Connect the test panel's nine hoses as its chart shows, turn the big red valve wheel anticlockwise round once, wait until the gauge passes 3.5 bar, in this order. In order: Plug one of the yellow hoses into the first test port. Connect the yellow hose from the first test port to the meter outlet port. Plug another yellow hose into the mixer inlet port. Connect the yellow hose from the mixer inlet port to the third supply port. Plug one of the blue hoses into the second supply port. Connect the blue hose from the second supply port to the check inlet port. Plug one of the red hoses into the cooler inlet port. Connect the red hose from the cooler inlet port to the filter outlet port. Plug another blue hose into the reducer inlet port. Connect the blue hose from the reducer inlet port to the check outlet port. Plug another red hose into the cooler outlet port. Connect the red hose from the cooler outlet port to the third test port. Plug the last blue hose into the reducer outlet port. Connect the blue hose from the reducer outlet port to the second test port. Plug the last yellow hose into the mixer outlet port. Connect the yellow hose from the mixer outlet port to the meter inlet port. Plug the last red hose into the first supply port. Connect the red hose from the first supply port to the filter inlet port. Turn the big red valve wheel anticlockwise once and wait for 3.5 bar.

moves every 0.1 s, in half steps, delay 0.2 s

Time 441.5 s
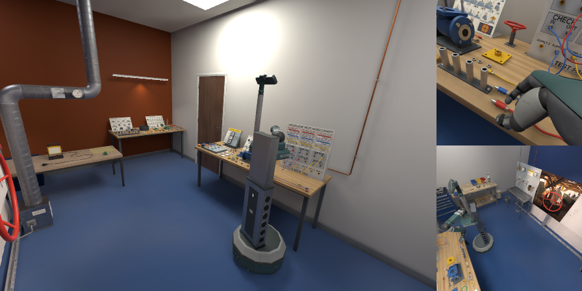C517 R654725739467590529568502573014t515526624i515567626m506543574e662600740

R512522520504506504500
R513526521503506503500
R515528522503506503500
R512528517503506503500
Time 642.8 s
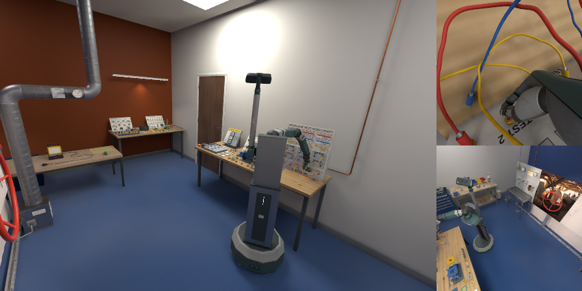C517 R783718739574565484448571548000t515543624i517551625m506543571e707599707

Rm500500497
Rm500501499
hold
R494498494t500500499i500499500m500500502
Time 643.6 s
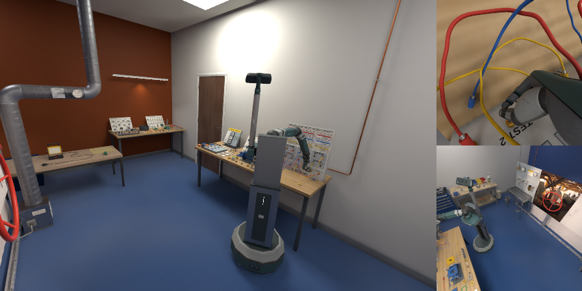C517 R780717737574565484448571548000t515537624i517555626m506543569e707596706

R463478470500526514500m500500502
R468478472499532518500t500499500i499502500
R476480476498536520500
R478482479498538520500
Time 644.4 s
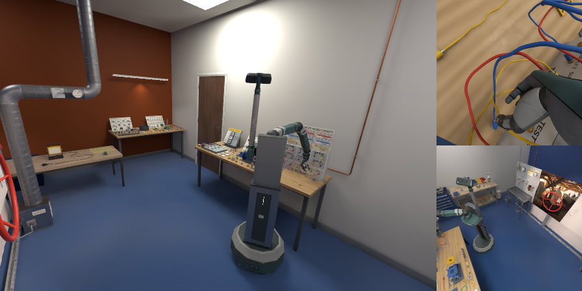C517 R766709725548577458458562567016t515526624i515569626m506544574e706582704

R493492493499516507500
R494496497499510504500
hold
R500500500
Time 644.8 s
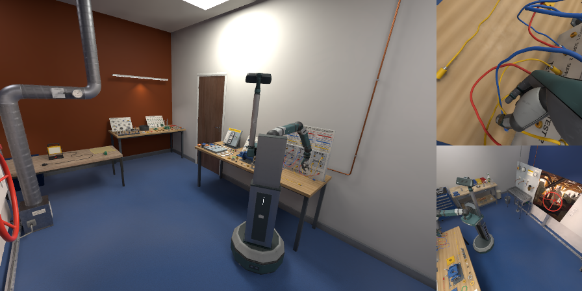C517 R763707723535580450465560572015t515527625i515569626m506544574e707581703

hold
hold
Rt500502500i500499500
R496508504499498501500t500504499i500497499
R492516511497494503500t501509498i501492498m500500498
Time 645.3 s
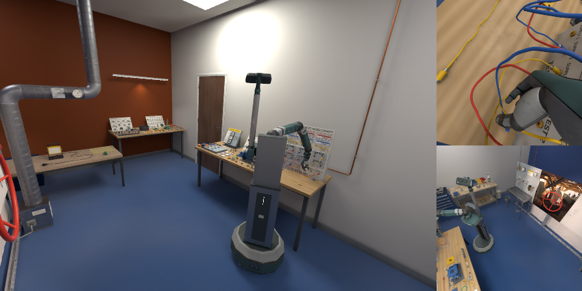C517 R763707722534580450465560572014t515527625i515569626m506544574e707581703

R489524517499492504500t500503499i500497499m500500499
R486530520497492506500t501507498i501494498m500500498
R483534517497492506500t501510497i502490497m500500497
R482536513497492506500t501511497i502489497
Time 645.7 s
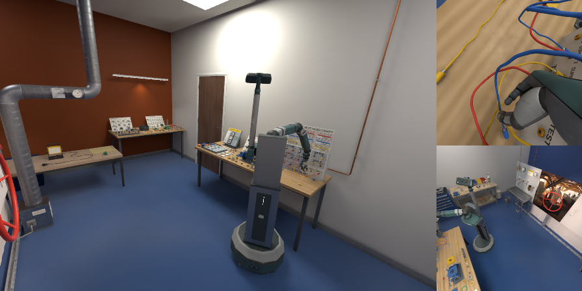C517 R761711725535580450460560569006t515533623i516564624m506544573e706585704

R483532500i501492498m500500497
R487524487499500501500t499488503i498510503m500500504
R490516485500502500500m500499504
R494508489
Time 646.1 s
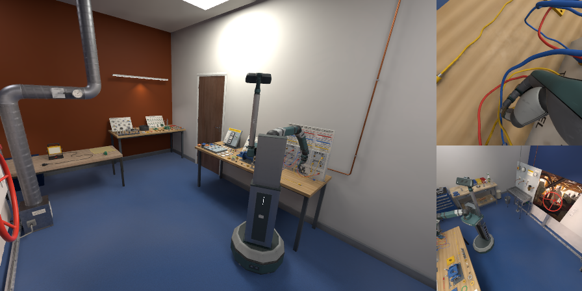C517 R758718727534580450455560566000t516542621i517555622m506544570e706591707

R497504494i499503501m500500501
hold
hold
hold
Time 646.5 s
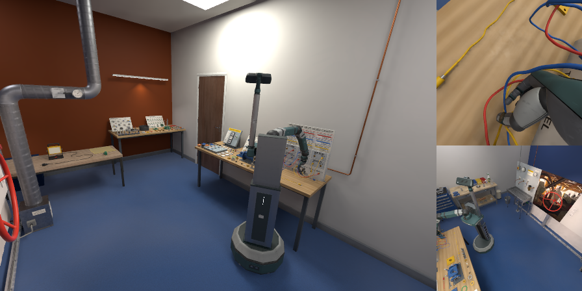C517 R757720725534580450456560566010t515529624i515565625m506543574e707592706

hold
R500502503500510500500t500498500i500502500
R502504507500520500500
R502506510500526500500
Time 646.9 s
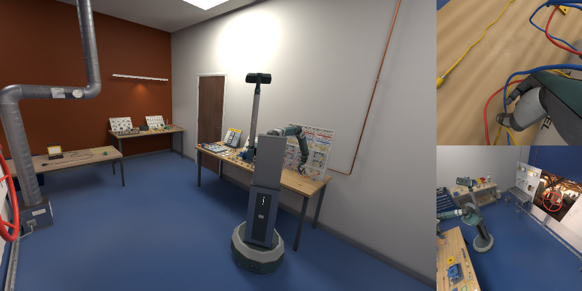C517 R757720725533580450456560567010t515529624i515565625m507543574e707592706

R503508511500530500500
R503508511500532500500
R502508510500532500500
R499510504500526500500
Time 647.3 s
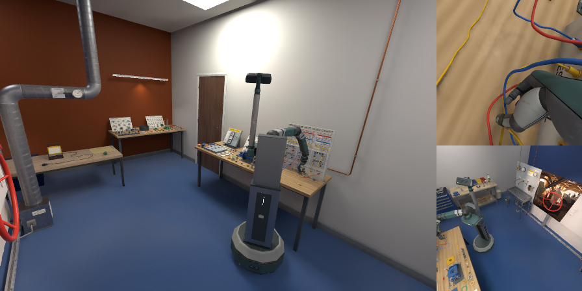C517 R757721727522580444471560574013t515527624i515566625m506543574e707595707

R496512499500520500500
R496514493
R494512492500504500500
Ri500501500
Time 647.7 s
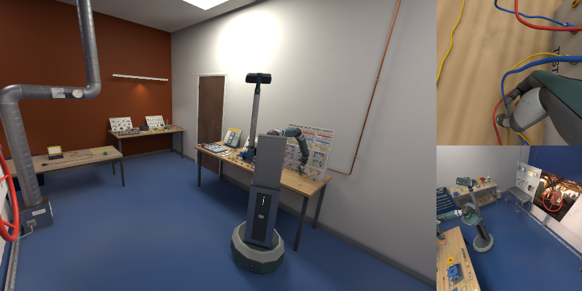C517 R756724727511580441485560578013t515527624i515566625m506543574e707598707

R499502499
hold
hold
R506486497501496499500i499501500
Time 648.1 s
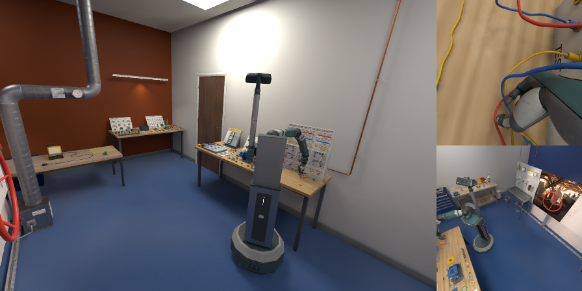C517 R755725726511580441486560579013t515527624i515567625m506543574e707599707

R513472493501494499500
R520454488501492496500i499501500
R524440487503490494500
R528424483504498490500
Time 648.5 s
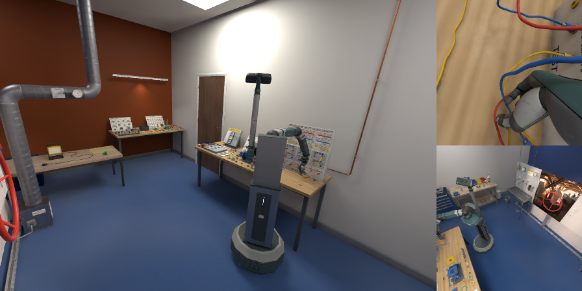C517 R757721725514580442484560578013t515527624i515567625m507543574e707596706

R526412475507510487500
R521406470510528484500
R512408467514542483500i501500500
R504420467518550481500
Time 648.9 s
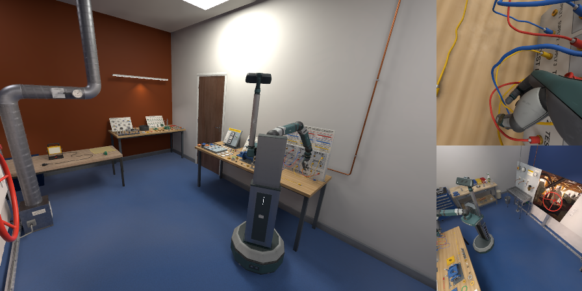C517 R763704721519581445491557581014t515527624i515567625m507543574e707581702

R498434470520552483500
R491460475521550484500
R483482478522550485500
R478492479525550485500
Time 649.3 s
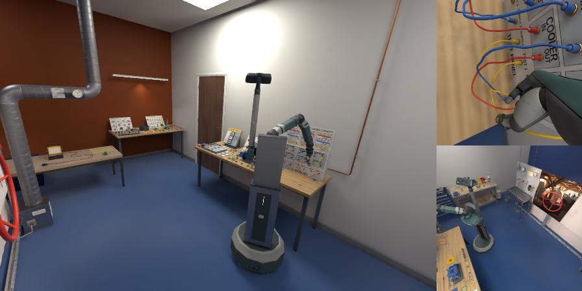C517 R763688714511586451530544584014t515527624i516567625m507543574e702561694

R477492481527548487500
R476494482527548487500
R476494482529548487500
R477494481531546488500
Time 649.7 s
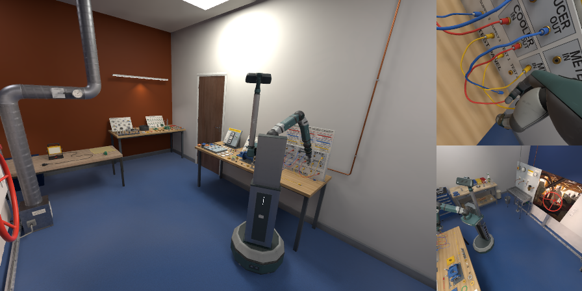C517 R758686711505594465564524573014t515527624i516567625m507543574e699553690

R476496479532544487500
R476496479535544487500
R474496481537544488500
R473496479537542488500
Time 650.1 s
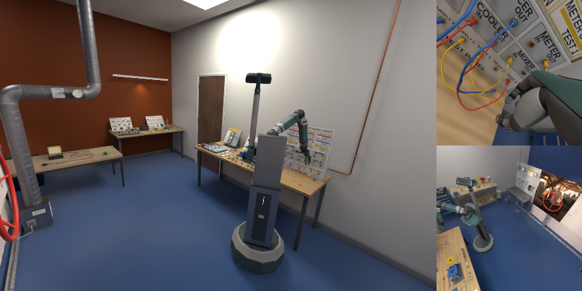C517 R753685708506599488587501549014t515527624i516567625m507543574e697550687

R473498479538540489500
R473504485541538489500
R472510492542536488500
R470520502545532488500
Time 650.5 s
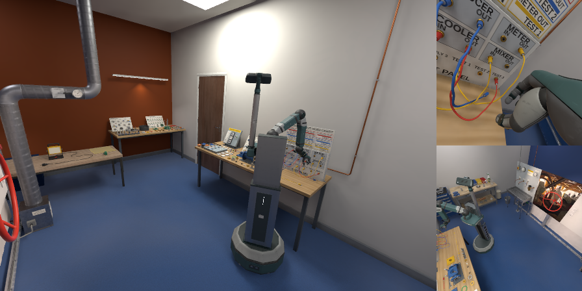C517 R747684704514598514597483517014t515527624i516567625m507543574e698550684

R468530510548528491500
R468534516548524491500
R471534516547522492500
R473530513542516494500
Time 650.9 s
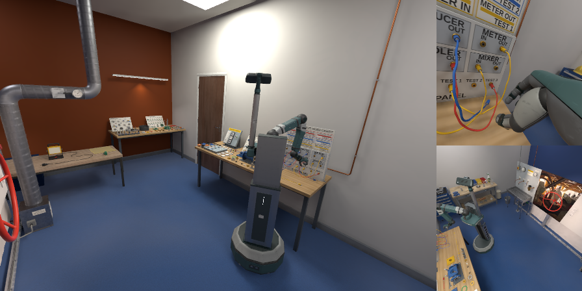C517 R741688706528586542596476486014t515527624i516567625m507543574e705560687

R478524512535512495500
R485518510525508497500
R492512506517504497500
R496506501
